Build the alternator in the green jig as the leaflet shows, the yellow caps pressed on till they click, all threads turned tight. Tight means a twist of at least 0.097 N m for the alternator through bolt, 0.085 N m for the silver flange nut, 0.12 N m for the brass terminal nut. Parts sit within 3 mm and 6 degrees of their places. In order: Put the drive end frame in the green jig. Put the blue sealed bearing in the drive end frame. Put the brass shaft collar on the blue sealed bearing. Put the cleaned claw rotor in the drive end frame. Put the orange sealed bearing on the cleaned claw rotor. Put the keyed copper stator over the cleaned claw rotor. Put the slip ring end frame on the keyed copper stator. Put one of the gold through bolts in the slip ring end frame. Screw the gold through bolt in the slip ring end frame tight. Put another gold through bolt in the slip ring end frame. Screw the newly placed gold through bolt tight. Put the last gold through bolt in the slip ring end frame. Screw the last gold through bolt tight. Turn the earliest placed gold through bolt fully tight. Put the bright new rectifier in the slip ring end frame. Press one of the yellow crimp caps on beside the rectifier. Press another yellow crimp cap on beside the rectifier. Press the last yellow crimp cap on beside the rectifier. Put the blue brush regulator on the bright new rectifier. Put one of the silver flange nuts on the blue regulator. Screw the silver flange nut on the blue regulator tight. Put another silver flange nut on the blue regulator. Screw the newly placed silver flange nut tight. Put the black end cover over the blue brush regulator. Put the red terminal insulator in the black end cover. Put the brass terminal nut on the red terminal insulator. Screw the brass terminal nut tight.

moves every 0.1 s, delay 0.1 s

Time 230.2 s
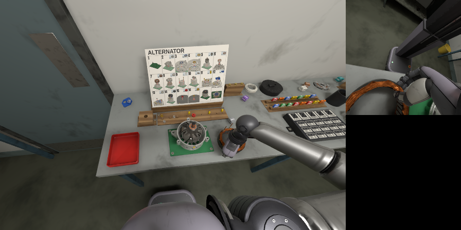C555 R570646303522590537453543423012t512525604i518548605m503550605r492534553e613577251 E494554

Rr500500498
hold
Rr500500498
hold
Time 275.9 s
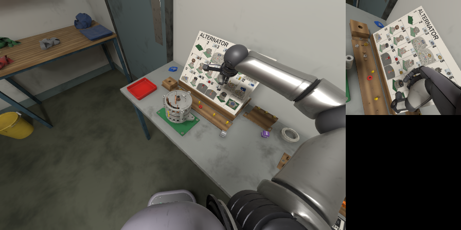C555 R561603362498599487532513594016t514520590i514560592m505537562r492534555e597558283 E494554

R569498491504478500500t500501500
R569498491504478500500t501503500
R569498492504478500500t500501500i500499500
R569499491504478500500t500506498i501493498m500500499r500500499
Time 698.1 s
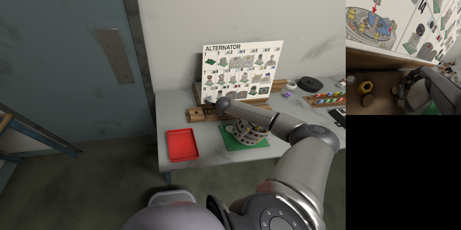C555 R577653361500600500573500569004t514526591i515549592m506536562r492534556e597581285 E494554

Rt501504497i500497497m500500497
Rr500500497
Rt501505498i501495498m500500497
Rt501504499i501496499m500500497r500500498
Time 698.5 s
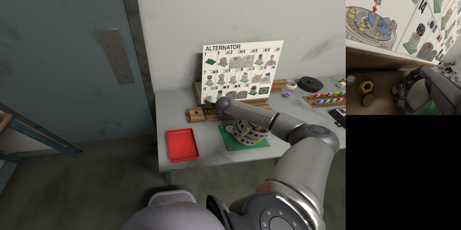C555 R577654361500600500573500569003t514527589i515549591m506536560r492534553e597581285 E494554

Rt501501500i500498500r500500498
Rm500500497r500500498
Rm500501498r500501498
hold
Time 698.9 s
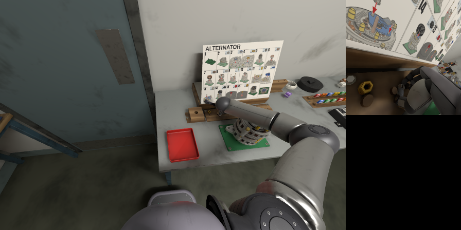C555 R577654361500600500573500569004t514527590i515549592m506536556r492534551e597581285 E494554

hold
R500489498500499500500t501503500i501497499m500500501
R501478497500497500500
R505460494500493500500
R508448490500488500500
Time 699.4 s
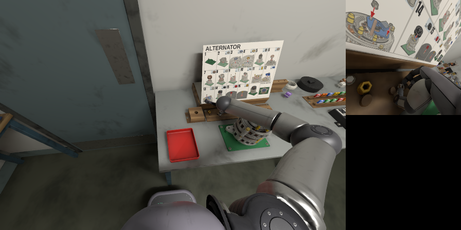C555 R577651360500600500572500569004t515527590i516549592m506537556r492535550e598580284 E494554

R511438487500485500500
R512434485500483500500
R512433484500482500500
R513434484500480500500
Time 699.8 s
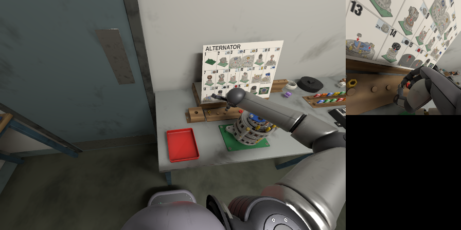C555 R580633357500600500561500579004t515527590i516549592m506537556r492535550e605574275 E494554

R516440480500475500500
R521448476499470499500i500496498
R525461471499465499500
R527473469499462499500
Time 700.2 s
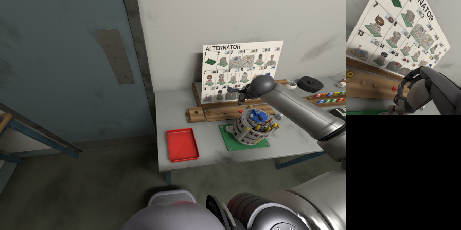C555 R585614351500600500539500592004t515527590i516549592m506537556r492535550e610572262 E494554

R527485468500461500500e508510455
R528492469500460500500t500504499i501495498m500500499r500501499e505509460
R528497469500460500500t500505498i501495497m500500498e503506466
R528499469500461500500i501494497r500501498
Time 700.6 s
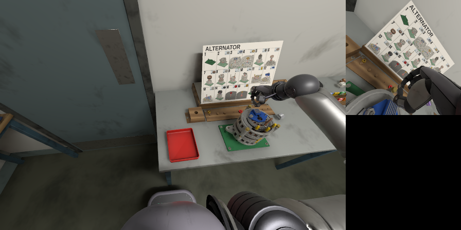C555 R594607342500600499497501600004t515527591i515549592m506537556r492535550e613576247 E494554

R525503472500464500500t500506497m500500498
R522506476500469500500m500501498
R514506484500478500500i501494497r500500499
Rt500505498
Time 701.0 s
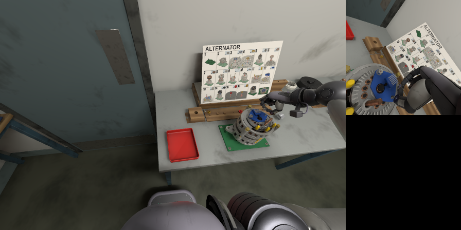C555 R603608332500600500458500591003t514527590i515549592m506537554r492536548e613578240 E494554

Rt500503499i501496498
Rt500502499i500497498m500499501r500500501
Rm500499502
Rm500499503r500499502
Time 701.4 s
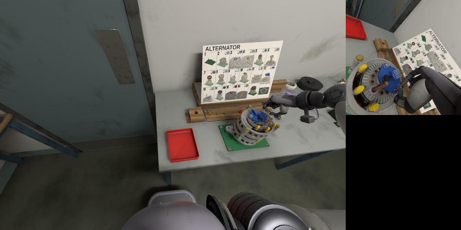C555 R605609330500600500449500586004t514527590i515549592m506538553r492536547e613578239 E494554

hold
hold
R499500500
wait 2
R499501500
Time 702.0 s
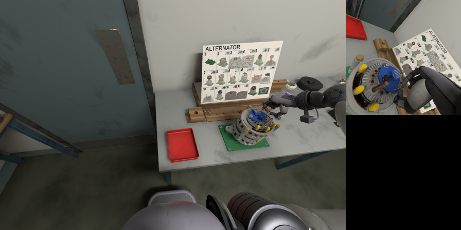C555 R605609330500600500449500586004t514526590i515549591m506537556r492535549e613578239 E494554

R499503501
R499505502
R499505502
R499505501
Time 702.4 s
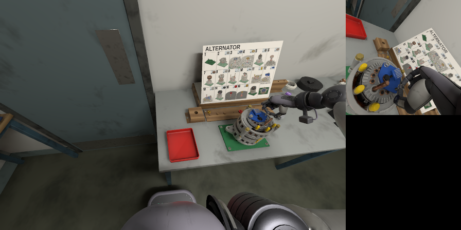C555 R605610331500600500449500586004t514526590i515549591m506537556r492535549e613578239 E494554

R499505500
R499506499
R499506500
R499506500
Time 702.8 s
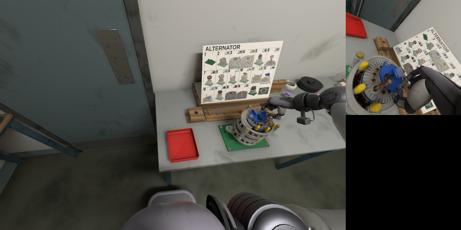C555 R605612331500600500449500586004t514526590i515549591m506537556r492535549e613578239 E494554

R499506500
hold
R499502500
R499499500t501504499i501497499r500500501
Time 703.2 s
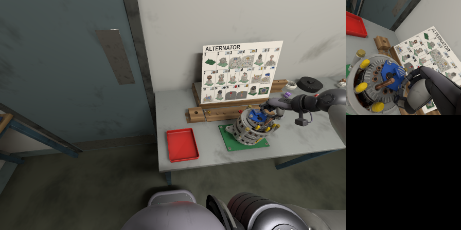C555 R605614331500600500449500586004t514526590i515549591m506537556r492535549e613578239 E494554

Ri501496499
Rm500500499r500501500
Rr500501499
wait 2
R499500499500521500500t500503499i500497498
R500500499500541499500
R500500499501558499500m500500501
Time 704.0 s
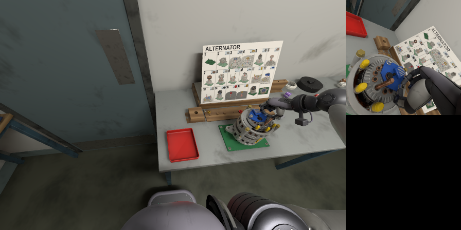C555 R605614331500600499452501588004t514526590i516549591m506537555r492536549e613578238 E494554

R499500499501564499500r500499501
R499499499502566500500t501504499i501496498r500499500
R499499499502566500500i501495498m500500499
R499499499502566500500t501505499i501494498m500501498r500501498
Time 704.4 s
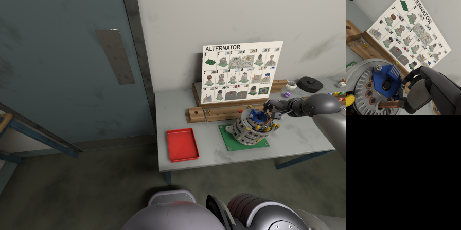C555 R606614330501600498516501599004t514527590i515549591m506537556r492535549e613578234 E494554

R499499499502563500500t501505498
R499499499502547499500t501506498i501493497m500501498
hold
hold
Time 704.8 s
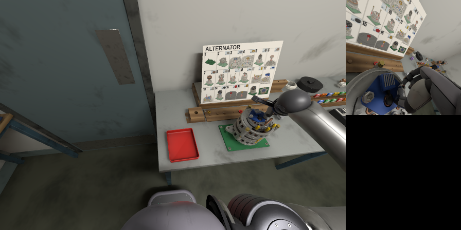C555 R606614330500600500575500566003t514527590i515548591m506538554r492536548e613576242 E494554

R499499500500503500500t502504498i501496498
Rt501502499i500497499m500499501
Rm500499502r500499501
Rr500499502
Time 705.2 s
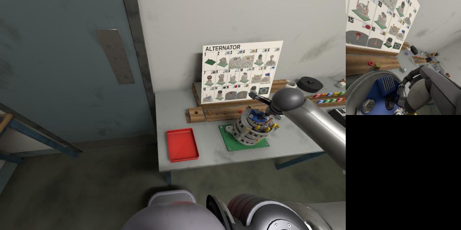C555 R606614330501600500581499559004t514527591i515548591m506538553r492536547e613576245 E494554

Rt500502499i500499499r500500501
Rt500501500i500500499m500501499r500501499
Rt500499500i500501500
Rt501497500i500503500
Rt500496500i499504500m500500499
Ri500503500
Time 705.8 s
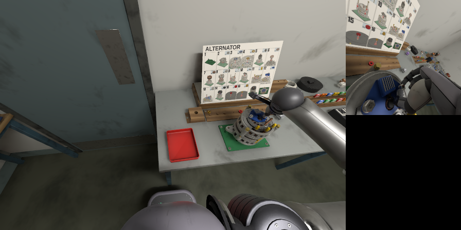C555 R606614330500600500581500559007t514524591i515551591m506538554r492536547e613576245 E494554

Rt500499500i500503500m500499503r500499503
Rt501501500i500502500m500499506r500498505
R499499500499489501500m500498506r500498506
R499498500497471503500t500501500m500500505
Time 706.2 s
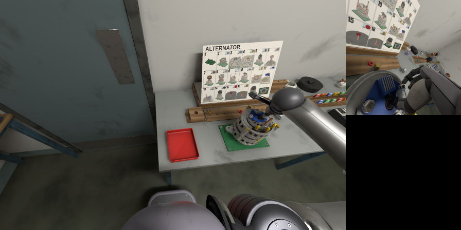C555 R606614330500600500581500559010t514523591i515554591m506537557r492535551e613576245 E494554

R499497501496454504500m500500504r500500503
R499497500496443503500r500500502
R499498501498439501500
R499498501500438500500
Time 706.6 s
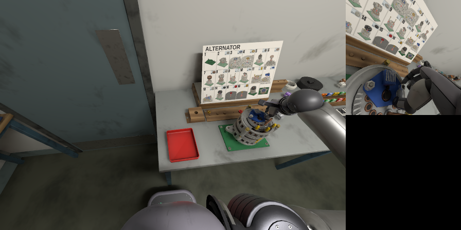C555 R605614330498600495544506590009t514523591i515555591m506536562r492534555e613577239 E494554

R499498501501448500500t500505500i500495500
R500499501502467500500
R499499501501484500500
Rt500498500i500495500
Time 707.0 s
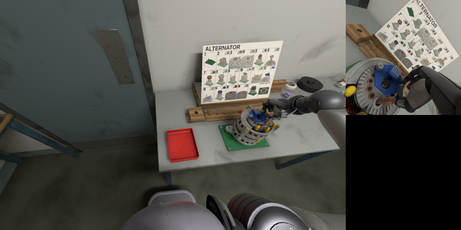C555 R605613330500600495492505600005t514526591i515551592m506536562r492534555e613578236 E494554

Ri500499500
R499500500t501504497i501495497m500500499r500500499
Rt501512494i502490494m500500497r500500497
Rt502516491i503487491
